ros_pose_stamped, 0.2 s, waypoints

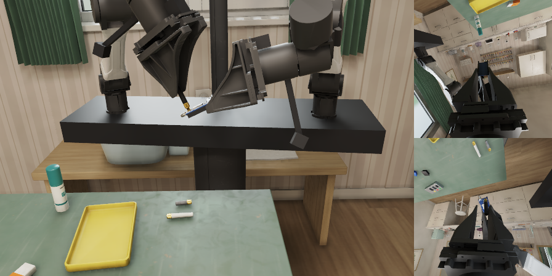R 450 -11 245, 14 52 -84, -95 30 3, 24. L 452 53 214, 8 -97 -23, 99 4 17, 25. Camera 1003 135 410, -90 -16 -41, -16 99 -4
right_pose: {position: {x: 0.4498, y: -0.0114, z: 0.2451}, orientation: {x: -0.563, y: 0.777, z: 0.178, w: 0.219}}
right_gripper: {position: 0.0244}
left_pose: {position: {x: 0.4520, y: 0.0528, z: 0.2141}, orientation: {x: 0.580, y: 0.529, z: -0.379, w: 0.490}}
left_gripper: {position: 0.0245}

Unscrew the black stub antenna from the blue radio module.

right_pose: {position: {x: 0.4428, y: -0.0166, z: 0.2376}, orientation: {x: -0.175, y: 0.946, z: 0.250, w: 0.109}}
left_pose: {position: {x: 0.4518, y: 0.0527, z: 0.2143}, orientation: {x: 0.581, y: 0.527, z: -0.383, w: 0.489}}
left_gripper: {position: 0.0226}
